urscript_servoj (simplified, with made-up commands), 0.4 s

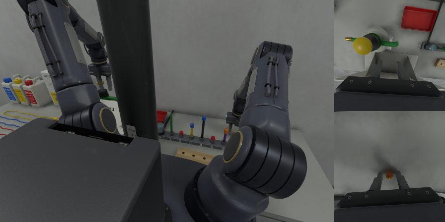R joints 0 68 -12 69 -13 42 4, 586 -227 20, 0 0 -100, 3 -100 0, 39. L joints 17 21 -10 87 -16 64 -18, 443 436 281, 0 0 -100, 4 -100 0, 39. Torso joints 567. Base. Camera -207 -102 613, 81 27 -52, 30 -95 -3
right: servoj([0.0022, 1.1912, -0.2119, 1.2050, -0.2308, 0.7351, 0.0616])
right: rq_move(165)
left: servoj([0.2886, 0.3677, -0.1778, 1.5228, -0.2751, 1.1153, -0.3090])
left: rq_move(165)
set_torso([0.567])
set_base([0.000, 0.000, 0.0000])

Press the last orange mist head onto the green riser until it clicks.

right: servoj([0.0046, 1.2074, -0.2126, 1.1919, -0.2305, 0.7341, 0.0631])
right: rq_move(255)
set_base([0.000, 0.000, -0.0001])
